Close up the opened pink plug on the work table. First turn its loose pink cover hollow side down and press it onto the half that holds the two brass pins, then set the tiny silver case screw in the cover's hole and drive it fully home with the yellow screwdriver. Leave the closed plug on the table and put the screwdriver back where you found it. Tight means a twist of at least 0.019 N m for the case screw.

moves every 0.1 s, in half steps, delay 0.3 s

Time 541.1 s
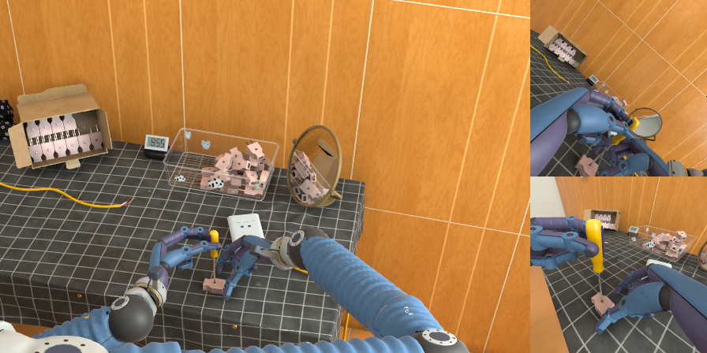C539 R491827565438577483474500596037t515504644i515578642m506535580r491531570e569743444 L484798562588501548548503412013t517473645i524445642m507446642r491471561e338842490

L495500506500528500500e450476554
L496500505500528500500
L496500505502528501500
L495500506501528503500
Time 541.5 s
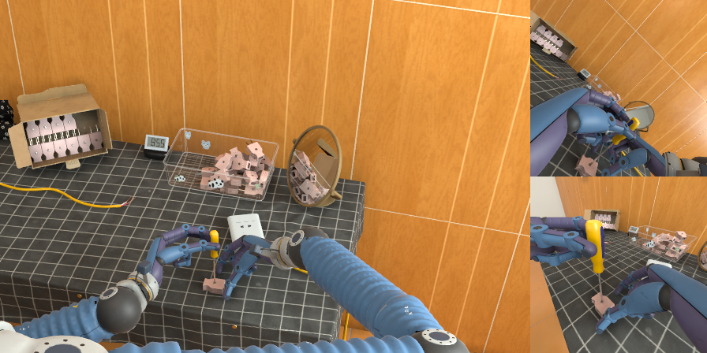C539 R491827565438577483474500596037t515504644i515578642m506535580r491531570e569743444 L484798563594501533533503406013t518473645i524445642m507446642r491471561e329839498

L497500507499528502500e458460562
L497500505500526500500e464460558
L496500503500518500500
hold
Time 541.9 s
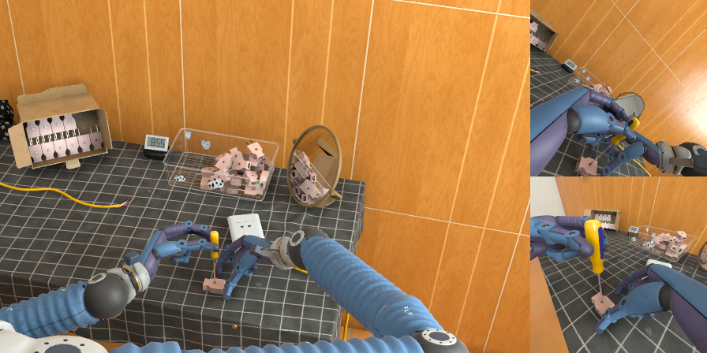C539 R491827565438577483474500596037t515504644i515578642m506535580r491531570e569743444 L484798563599501514514504401013t518473645i524445642m507446642r491471561e320834508

L498500499
hold
hold
hold
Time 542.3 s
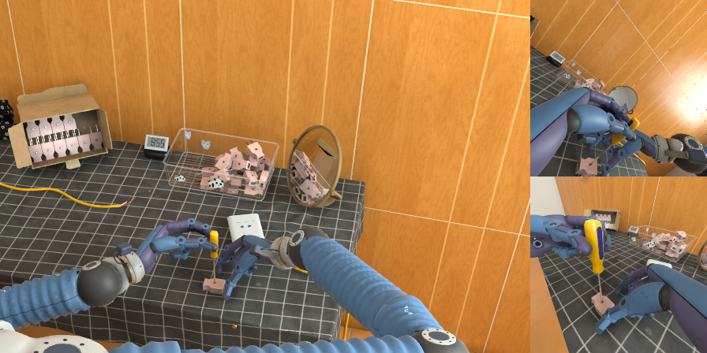C539 R491827565438577483474500596037t515504644i515578642m506535580r491531570e569743444 L484798563600501502502504400013t517473645i524445642m507446642r491471561e315828516

hold
L497500501499512502500e494494508
L498500504499522502500
L499500506500528500500
L498500508500530500500
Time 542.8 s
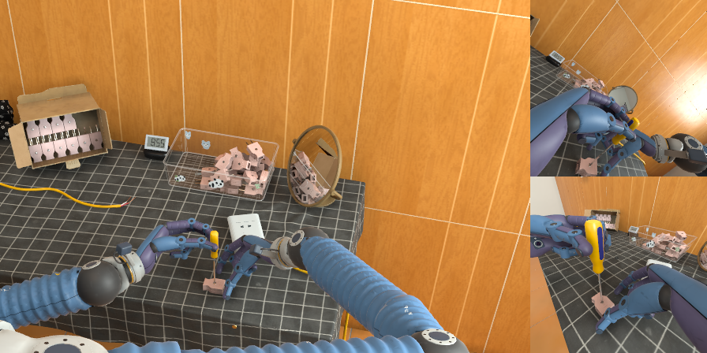C539 R491827565438577483474500596037t515504644i515578642m506535580r491531570e569743444 L484798563600501501501504400013t517473645i524445642m507445642r491471561e315828516

L499500506500530500500
L497500505500530500500
L499500506499530502500
L497500507499528502500
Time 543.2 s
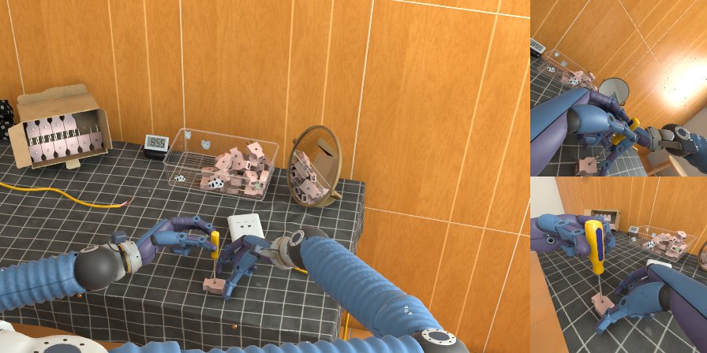C539 R491827565438577483474500596037t515504644i515578642m506535580r491531570e569743444 L484798563598501481481504402013t517473645i524445642m507446642r491471561e311821525

L497500505499518502500
hold
hold
hold
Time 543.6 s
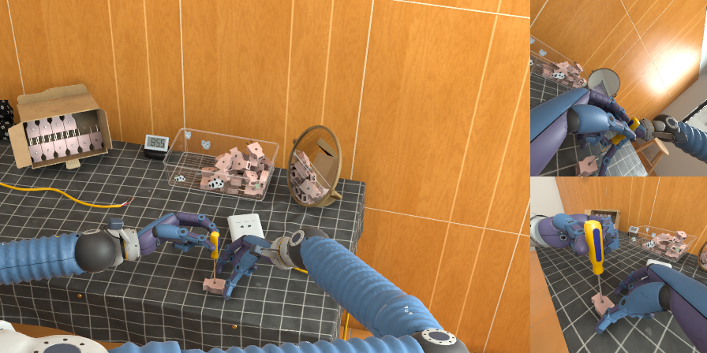C539 R491827565438577483474500596037t515504644i515578642m506535580r491531570e569743444 L484798563593501464464503407013t517473645i524445642m507445642r491471561e307808537

hold
L499500502500512500500
L500500504500522500500
L499500506500528500500
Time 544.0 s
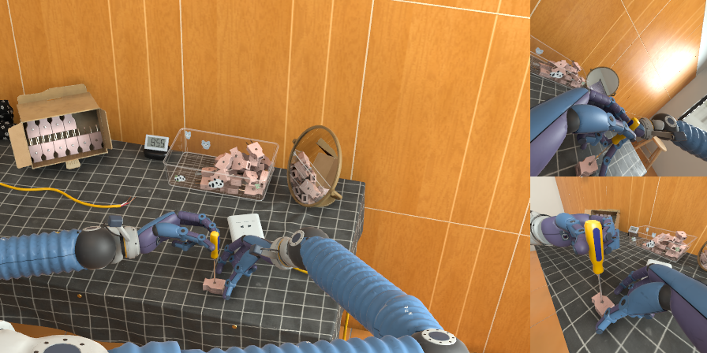C539 R491827565438577483474500596037t515504644i515578642m506535580r491531570e569743444 L484798564592501461461503408013t517473645i524445642m507445642r491471561e307806540

L500500504500528500500
L501500507502528501500
L502500505501528503500
L502500505501528503500
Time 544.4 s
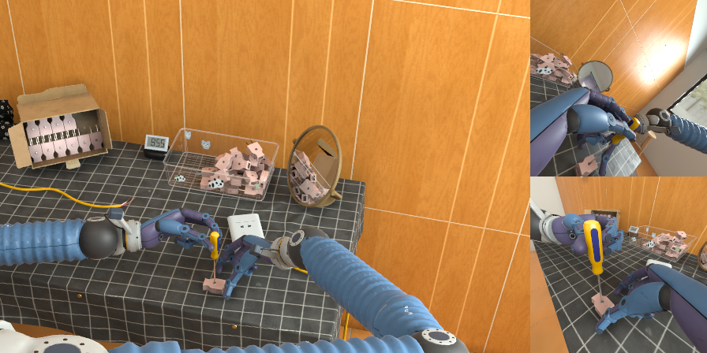C539 R491827565438577483474500596037t515504644i515578642m506535580r491531570e569743444 L484798564585501448448503415013t517473645i524445642m507445642r491471561e307798546

L500500504499526502500
L498500504499518502500
hold
hold
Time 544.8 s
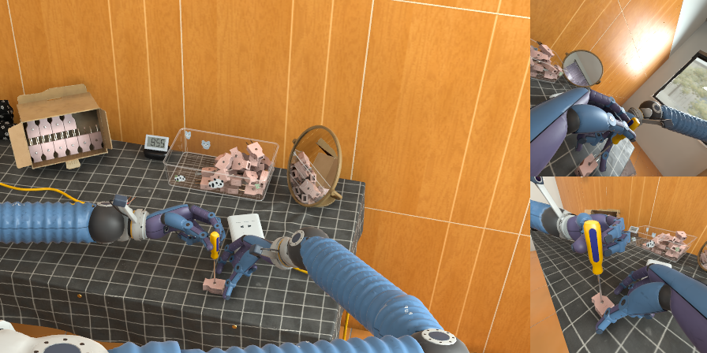C539 R491827565438577483474500596037t515504644i515578642m506535580r491531570e569743444 L484798564573501432432503427013t517473645i524445642m507445642r491471561e311785555

hold
L500500500502510501500e522494506
L503500504502522501500
L505500504500528500500
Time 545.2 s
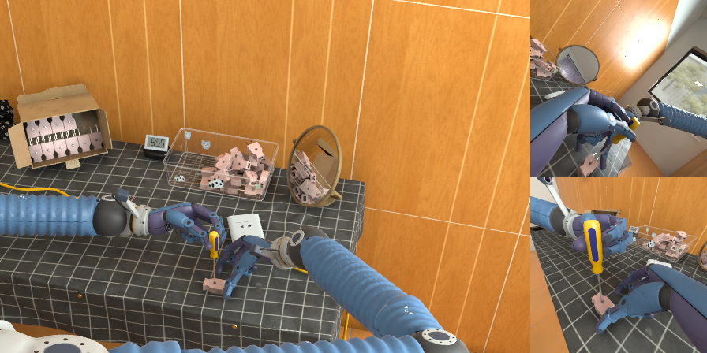C539 R491827565438577483474500596037t515504644i515578642m506535580r491531570e569743444 L484798564569501428428503431013t517473645i524445642m507445642r491471561e313780557

L503500504500528500500
L504500502499528502500
L503500504501528503500
L504500502502528501500
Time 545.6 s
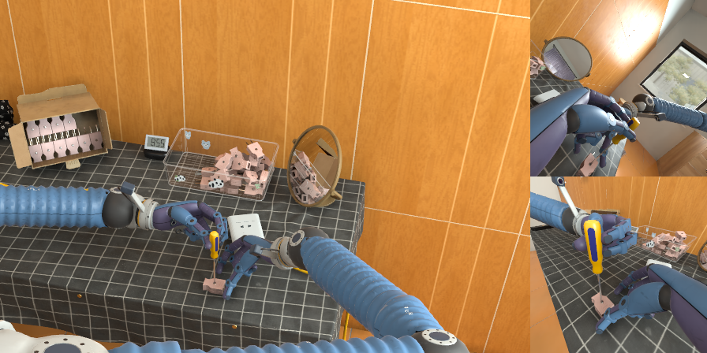C539 R491827565438577483474500596037t515504644i515578642m506535580r491531570e570743444 L485798565558501419419503442013t517473645i524445642m507445642r491471561e319777559

L504500502502526501500
L502500501500518500500
hold
hold
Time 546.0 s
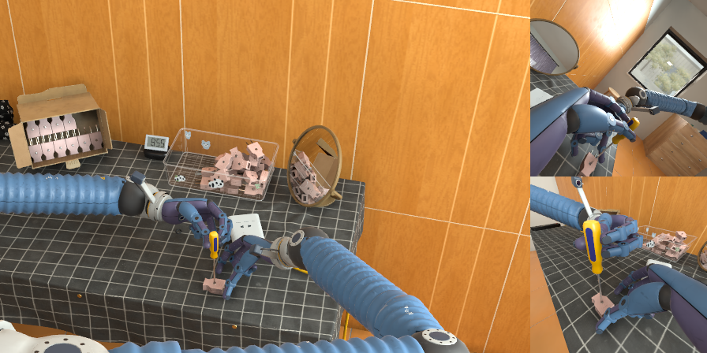C539 R491827565438577483474500596037t515504644i515578642m506535580r491531570e570743444 L485798565543501410410503457013t517473645i524445642m507445642r491471561e329771562

hold
hold
L495500497502488501500
L492500494502476501500
L489500495500472500500
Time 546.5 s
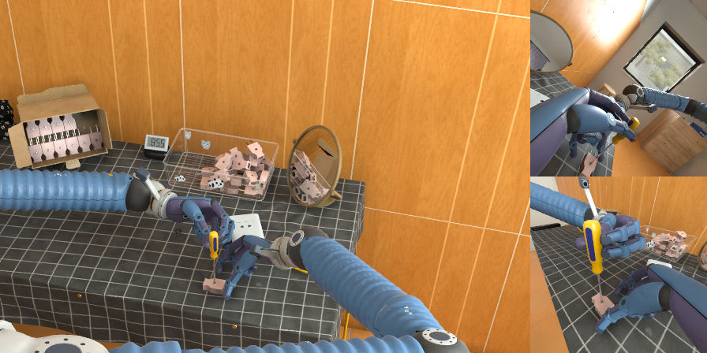C539 R491827565438577483474500596037t515504644i515578642m506535580r491531570e570743444 L485798565536501407407503464013t517473645i524445642m507445642r491471561e334770562

L492498494500474500500
L497498496499482502500
L501496498
L502494496500498500500
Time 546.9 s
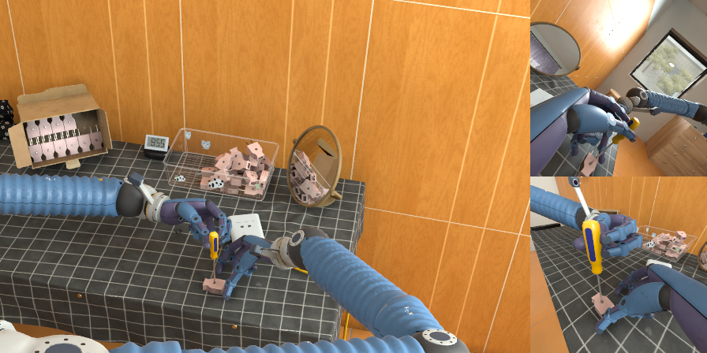C539 R491827565438577483474500596037t515504644i515578642m506535580r491531570e570743444 L485798564548502412412504452013t517473645i524445642m507445642r491471561e326772562

L499490497
L498488499
L498486499500496500500
L494490495500478500500
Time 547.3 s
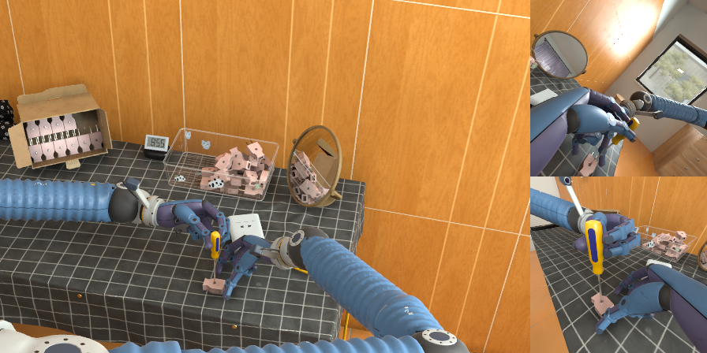C539 R491827565438577483474500596037t515504644i515578642m506535580r491531570e570743444 L485798564554502416416503446013t517473645i524445642m507446642r491471561e322774561

L489494490501458498500
L485496489501444498500
L487496485498438499500
L488498483498438499500
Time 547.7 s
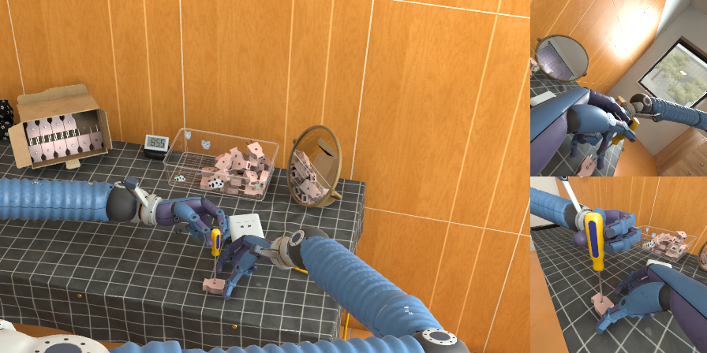C539 R491827565438577483474500596037t515504644i515578642m506535580r491531570e570743444 L485796564560502420420503440013t517473645i524445642m507446642r491471561e319774560

L490500484498440499500e491646392
R498496499 L492498483501438498500e513638387
L495494482501432498500e539636375
L495494482500428496500e567638357
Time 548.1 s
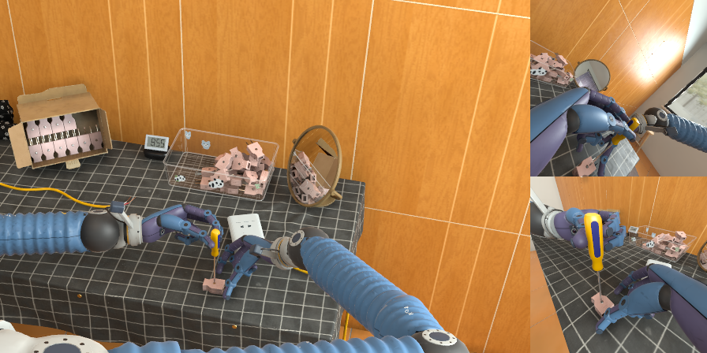C539 R491827565438577483474500596037t515504644i515578642m506535580r491531570e570743444 L484796563587502451451503413013t517473645i524445642m507446642r491471561e307796547

L499496479500424496500e598632343
L500498480499422497500e621612340
L504496482499428497500e625580360
L502494486501440498500e611550391
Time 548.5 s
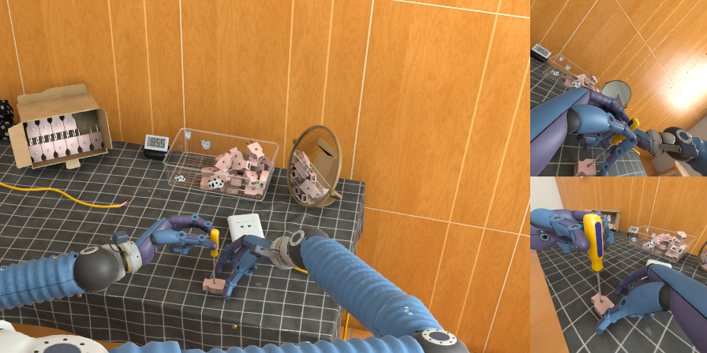C539 R491827565438577483474500596037t515504644i515578642m506535580r491531570e570743444 L484796563600502495495504400013t517473645i524445642m507446642r491471561e312823523

L502498490501464498500e570524436
L502500496
R497496501 L500500500
hold
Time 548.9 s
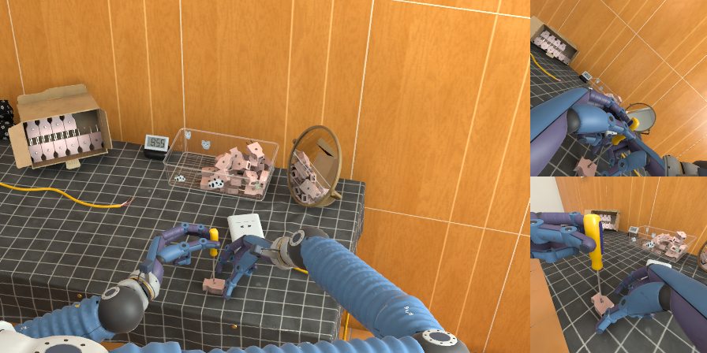C539 R491827565438577483474500596037t515504644i515578642m506535580r491531570e569743444 L483796562590502543543504410013t517473645i524445642m507446642r491471561e334840496

hold
hold
hold
L498498499
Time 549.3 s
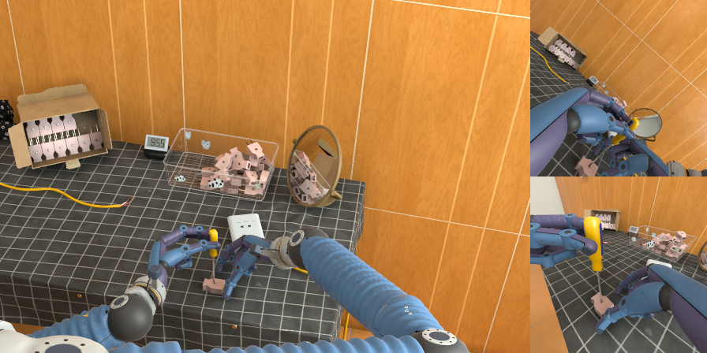C539 R491827565438577483474500596037t515504644i515578642m506535580r491531570e569743444 L483797562588501548548503412013t517473645i524445642m507446642r491471561e337841492

hold
L498496499
hold
hold
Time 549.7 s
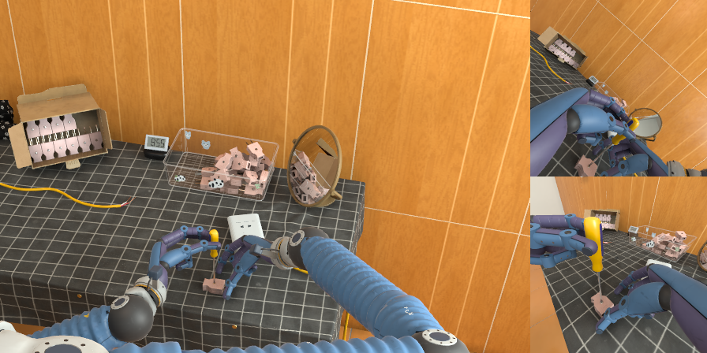C539 R491827565438577483474500596037t515504644i515578642m506535580r491531570e569743444 L484797562588501548548503412013t517473645i524445642m507446642r491471561e337841492

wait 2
L499498497
hold
L498500499
L498500499
L498502499
hold
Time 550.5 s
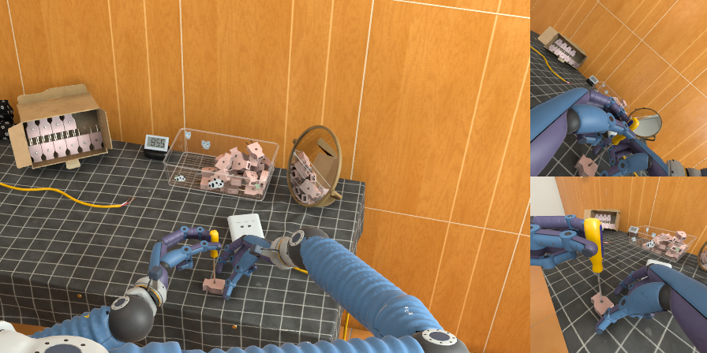C539 R491827565438577483474500596037t515504644i515578642m506535580r491531570e569743444 L484797562588501548548503412013t517473645i524445642m507446642r491471561e337841492

hold
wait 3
L496500500500510500500
L494500504500520500500
L493500506500526500500e452482546
